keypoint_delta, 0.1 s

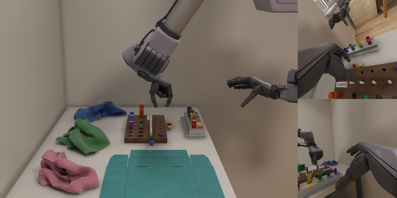R 360 401 1618, -89 44 -6, -36 -62 70, 96, tips 15 -12 123, 26 105 124, 5 106 125, -16 106 122, -40 102 103. L 49 427 1550, 2 100 0, -93 2 -37, 16, tips 16 -25 124, 22 -68 125, 5 -43 74, -11 -40 66, -27 -38 59. Base. Camera 533, 0 25 97, 100 0 0

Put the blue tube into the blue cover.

R500500500t500500500i500500500r500500500 L454499512498499496495499504t500500500i500500500m500500500r500500500l500500500
